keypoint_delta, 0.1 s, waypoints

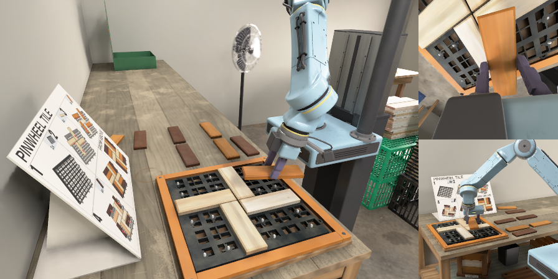R 155 345 527, -29 96 -1, -5 0 100, 45. Base. Camera 1304, 0 44 90, 100 0 0

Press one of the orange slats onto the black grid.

R518519436515499492489500469 B500499500
